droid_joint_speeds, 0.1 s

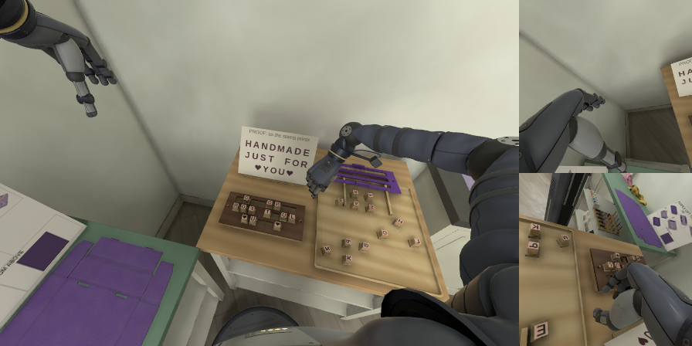R joints 76 56 -102 79 126 -73 -107, 470 -304 84, 0 0 -100, -46 89 0, 17, tips 15 24 125, 15 70 125, 6 43 74, -10 40 66, -21 39 60. L joints 100 46 -63 106 74 -101 53, 537 202 474, 0 0 -100, -100 0 0, 96, tips 15 12 123, 21 -106 124, 4 -106 125, -13 -107 122, -28 -104 102. Torso joints 818. Base. Camera 125 -17 665, 63 -13 -77, -21 -98 0

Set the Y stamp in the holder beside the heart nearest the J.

[-0.14, 0.66, 0.10, -0.15, 0.27, 0.26, 0.18, 0.82, 0.000, 0.000, 0.000, 0.000, 0.000, 0.000, 0.000, 0.000, 0.000, 0.000, 0.000, 0.000, 0.000, 0.000, 0.000, 0.02, -0.02, 0.00, -0.02, 0.01, -0.01, 0.00, 0.00, 0.000, 0.000, 0.000, 0.000, 0.000, 0.000, 0.000, 0.000, 0.000, 0.000, 0.000, 0.000, 0.000, 0.000, 0.000, -0.007, 0.000, 0.000, 0.00]
